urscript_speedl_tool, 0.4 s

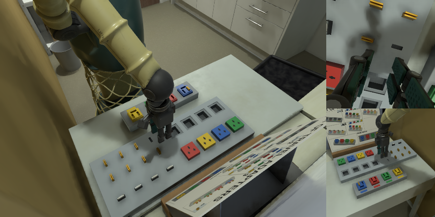R -32 616 397, -1 100 1, -52 -1 85, 34. Camera 705, -3 77 63, 100 4 0

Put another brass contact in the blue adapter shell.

speedl(in_tool([0.107, -0.076, 0.027, 0.00, 0.00, 0.00]), a=5)
rq_move(177)
